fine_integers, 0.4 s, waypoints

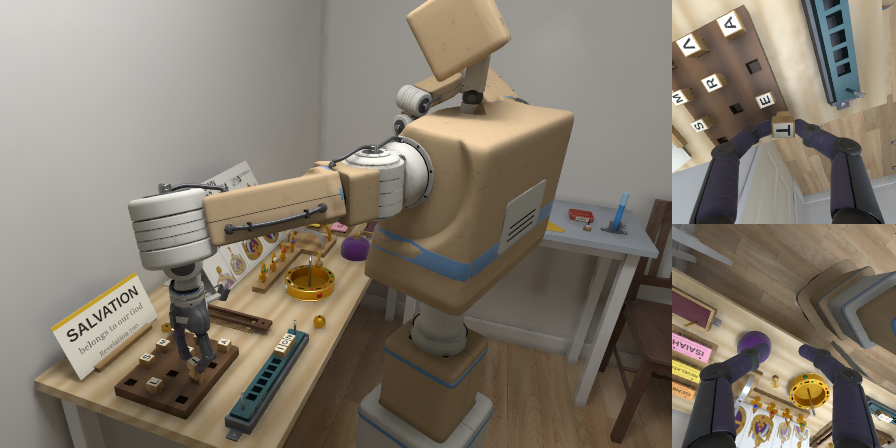R 323 -279 220, 0 0 -100, -77 63 0, 34, tips 0 -26 146, 0 25 147. L 279 464 105, 0 0 -100, -100 -6 0, 19, tips 0 17 145, 0 -18 146. Base. Camera -356 808 725, 59 -69 -42, -75 -66 4
32284,-27910,21968,-13456,28384,-77,3399,0,-2551,14607,0,2509,14676,27883,46430,10486,-22816,21572,-56,1911,0,1740,14501,0,-1830,14576,0,0,0

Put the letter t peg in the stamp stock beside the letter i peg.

32313,-27952,21945,-13451,28373,-53,3377,0,-2571,14613,0,2475,14702,24837,35375,10553,-10973,29458,-22,450,0,-849,13163,0,2162,12275,11,2,-1
